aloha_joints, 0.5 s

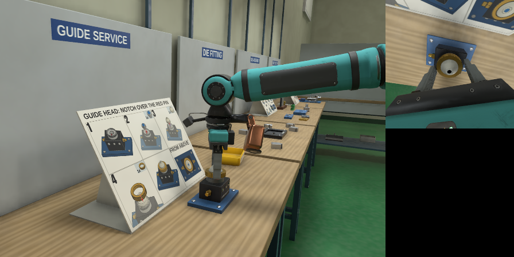R joints -26 -10 111 0 79 164, 500 212 90, 0 0 -100, 67 -74 0, 67. Camera 5 847 368, 67 -72 -20, -73 -68 3
[-0.451, -0.180, 1.938, -0.001, 1.381, 2.855, 0.61]

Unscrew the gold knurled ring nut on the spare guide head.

[-0.451, -0.179, 1.938, 0.001, 1.382, 2.697, 0.42]
